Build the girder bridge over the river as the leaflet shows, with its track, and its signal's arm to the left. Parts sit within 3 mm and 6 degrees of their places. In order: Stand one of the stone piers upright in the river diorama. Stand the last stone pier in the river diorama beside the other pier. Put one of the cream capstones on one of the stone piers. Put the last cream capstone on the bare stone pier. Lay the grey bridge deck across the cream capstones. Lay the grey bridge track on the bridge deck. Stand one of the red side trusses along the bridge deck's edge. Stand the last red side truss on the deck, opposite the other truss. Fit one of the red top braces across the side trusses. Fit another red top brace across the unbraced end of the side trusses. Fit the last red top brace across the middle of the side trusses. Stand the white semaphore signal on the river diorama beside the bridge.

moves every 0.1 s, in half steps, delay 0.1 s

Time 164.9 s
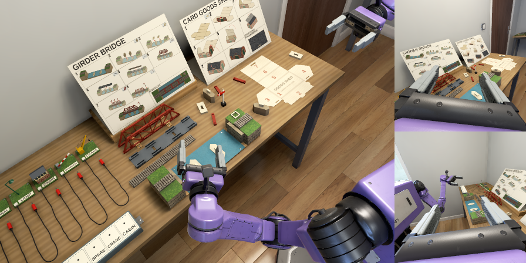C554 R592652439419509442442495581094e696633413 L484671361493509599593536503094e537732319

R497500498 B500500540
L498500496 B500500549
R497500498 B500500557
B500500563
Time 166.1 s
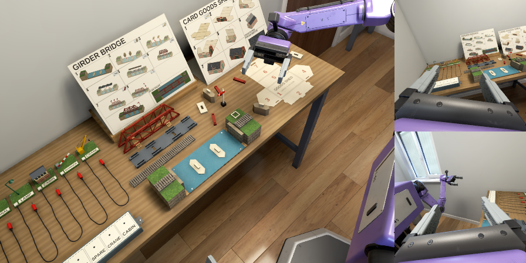C554 R527652403462509408407495537094e633632438 L479671280441509580577536552094e545732276

B500500577
B500500573
B500500567
B500500560
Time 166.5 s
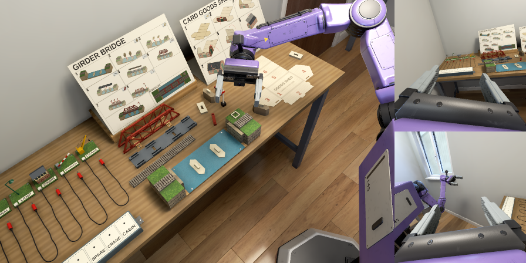C554 R509652381484509402401495516094e604632437 L489671249425509565564536568094e555732260

L500500502 B500500552
B500500543
B500500534
R500498504 L498498502 B500500525
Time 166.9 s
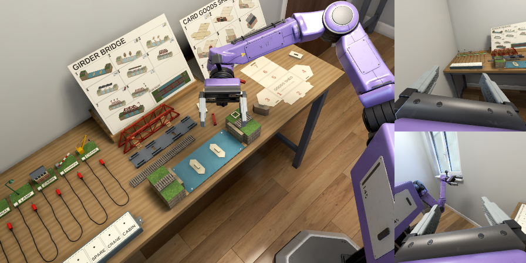C554 R501652364498509400400495501094e585632433 L500671231416509554553536577094e564733250

B500500515
R502500504 L498500504 B501500506
R502500504 B508500500
B520500499
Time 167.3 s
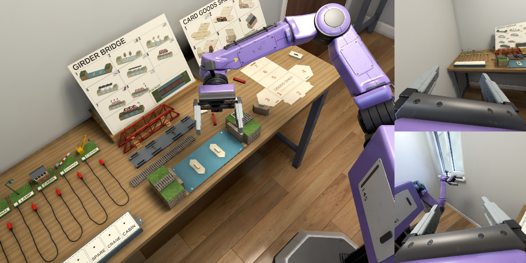C554 R499652359502509400400495497094e578633432 L503671227414509550550536579094e567732247

B533500499
L488504500 B544500500
B553500500
B560500500
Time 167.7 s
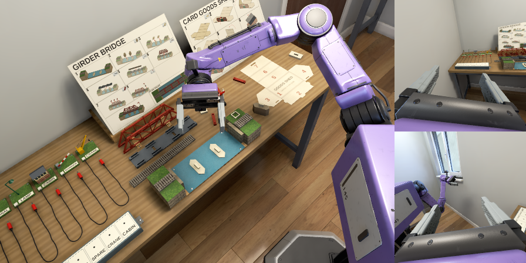C554 R484652361502509400400495498094e567633433 L488671228414509550550536579094e555733249

B565500500
B567500500
B566500500
B563500500
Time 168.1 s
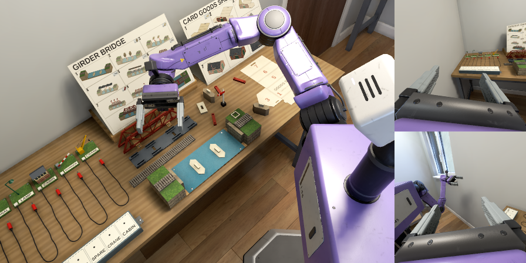C554 R453652364502509400400495498094e533633436 L457671231414509550550536579094e521732252

B558500500
B550500500
B539500500
B527500500
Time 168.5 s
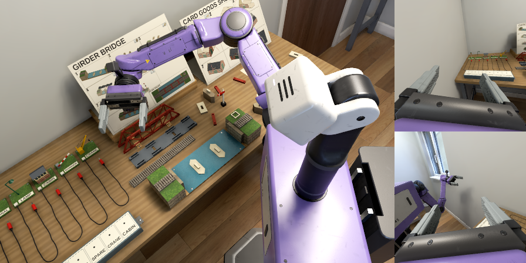C554 R433652366502509400400495498094e516633437 L437671233414510551550536579094e504732253

B515500500
B505500497
B500500490
B499500480
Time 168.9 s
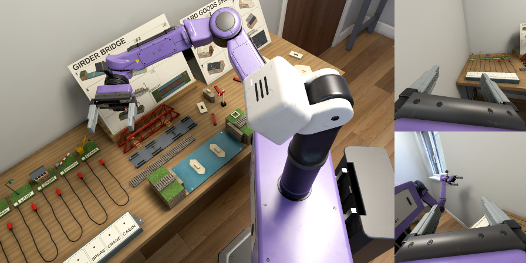C554 R428652367502509400400495498094e508633438 L431671234414509551551536578094e496732254

L500500502 B500500469
B500500459
L496500504 B500500449
R502500504 B500500441
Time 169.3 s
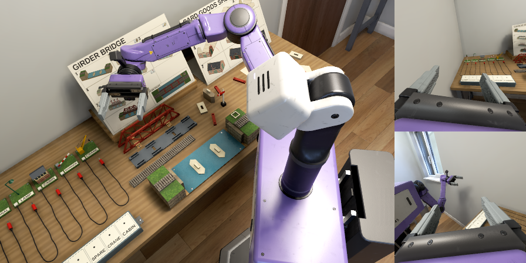C554 R433652378492509401400495508094e518633441 L424671245420509559558536573094e491732258

B500500434
B500500428
L500500502 B500500423
B500500420
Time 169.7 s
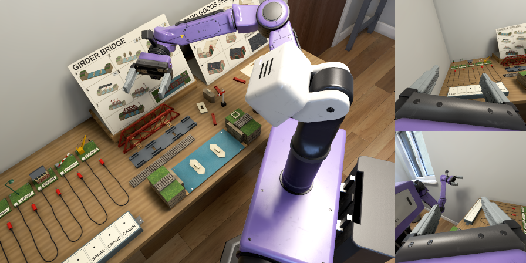C554 R448652400472509404404495527094e542633445 L412671272433509574571536560094e481732271

L501500502 B500500418
R502498499 B500500417
B500500417
B500500420
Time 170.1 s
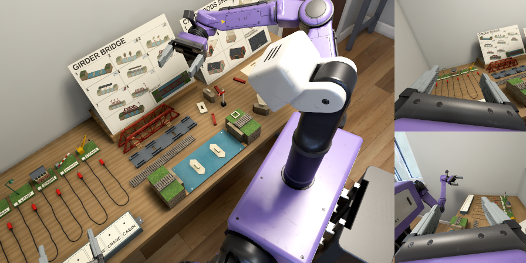C554 R471652422450509414413495549094e572633443 L405671306452509587583536541094e472732288

B500500424
B500500429
B500500435
L500500497 B500500442
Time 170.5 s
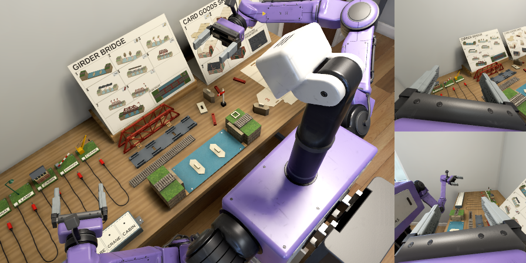C554 R495652436433509427426495567094e600633434 L406671338473509596590536522094e467732306

B500500451
R499500499 B500500460
B500500471
R497500498 L498500496 B500500481
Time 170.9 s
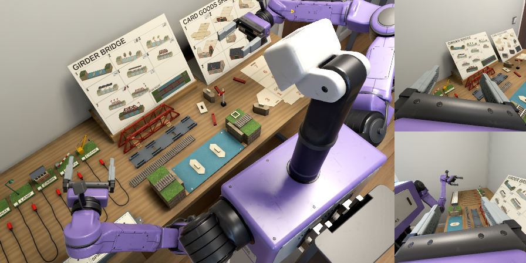C554 R512652443423509436436495577094e617633425 L410671357486509599593536510094e467733318

hold
R497500498 L498500496
hold
hold
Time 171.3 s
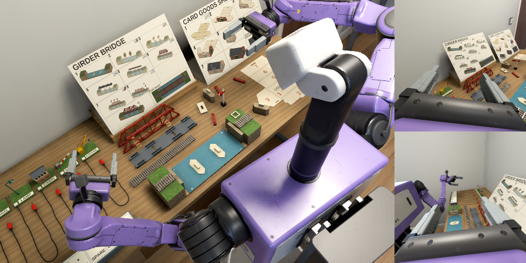C554 R515652443422509438438495578094e620633423 L411671360488509599593536508094e467733321

R500500500
hold
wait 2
R497500500
R493500502497504500500
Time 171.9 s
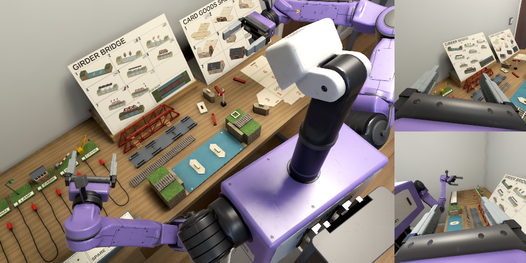C554 R514652443422509438438495578094e620633423 L411671360488509599593536508094e467733321

R485502507496510499500
R477504511493516500500
R468508516491524499500e507508500
R461512523490530497500e509512501
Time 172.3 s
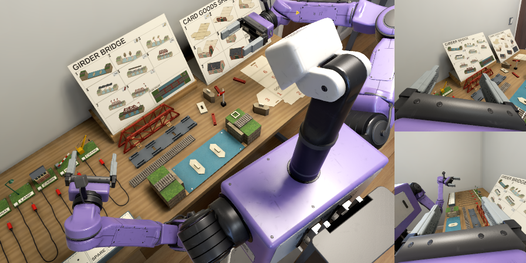C554 R511652445418507444443498582094e620633423 L411671360488509599593536508094e467733321

R455516531488536496500e510514503
R452522539486542495500e510512503
R451530543488548493500e510512503
R454540550487552491500e512514501
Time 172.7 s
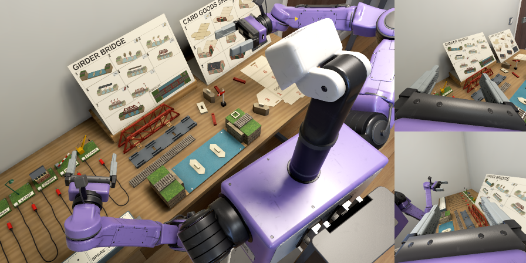C554 R505655449409506459459504591094e621634424 L411671360488509599593536508094e466733321

R458550554488556486500e512514501
R468558558487560483500e514516501
R476566560490562480500e514516501
R489574559492564477500e514518501
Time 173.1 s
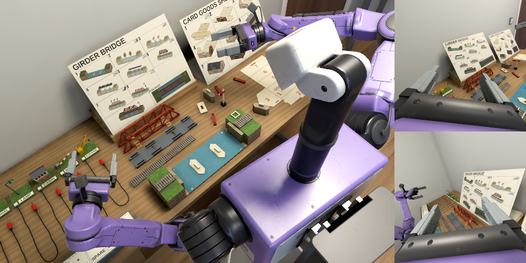C554 R498663458401511487489513599094e623637424 L411671360488509599593536508094e466733321

R504580555493564472500e514518501
R518584550492562470500
R530584544494560468500
R540582537495556466500
